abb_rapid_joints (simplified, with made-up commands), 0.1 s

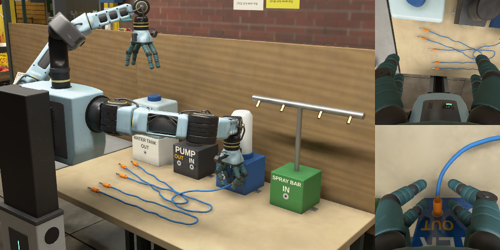R joints 83 75 -96 95 87 -78 -65, 459 -417 56, 0 0 -100, 8 100 0, 31, tips 18 -24 131, 19 24 131, -19 23 131, -19 -23 131. L joints 146 -5 -130 47 -24 105 -50, 467 16 457, 0 0 -100, 0 -100 0, 112, tips 19 66 131, 19 -66 131, -19 -66 131, -19 66 131. Torso joints 720. Base. Camera -929 -1293 735, 76 59 -27, 61 -79 -1
T_ROB_R: MoveAbsJ [83.4,74.7,-96.1,95.0,86.7,-77.7,-64.6], v10, fine, tool0;
T_ROB_R: g_MoveTo 31.3;
T_ROB_R: Set_thumb [18.4,-23.9,130.8];
T_ROB_R: Set_index [18.6,23.6,130.7];
T_ROB_R: Set_middle [-18.6,23.0,130.6];
T_ROB_R: Set_ring [-18.6,-23.2,130.7];
T_ROB_L: MoveAbsJ [145.9,-4.8,-129.8,46.7,-23.6,105.4,-50.4], v10, fine, tool0;
T_ROB_L: g_MoveTo 111.7;
T_ROB_L: Set_thumb [18.6,66.1,131.0];
T_ROB_L: Set_index [18.6,-66.1,131.0];
T_ROB_L: Set_middle [-18.6,-66.1,131.0];
T_ROB_L: Set_ring [-18.6,66.1,131.0];
Set_torso [719.7];
Set_base [0.0,0.0,0.0];

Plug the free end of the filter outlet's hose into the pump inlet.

T_ROB_R: MoveAbsJ [83.5,74.9,-96.0,95.4,86.6,-77.9,-64.4], v20, fine, tool0;
T_ROB_R: g_MoveTo 29.8;
T_ROB_R: Set_thumb [18.4,-22.9,131.7];
T_ROB_R: Set_index [18.6,23.5,131.0];
T_ROB_R: Set_middle [-18.6,23.3,130.9];
T_ROB_R: Set_ring [-18.6,-23.4,131.0];
Set_base [0.1,0.0,0.0];
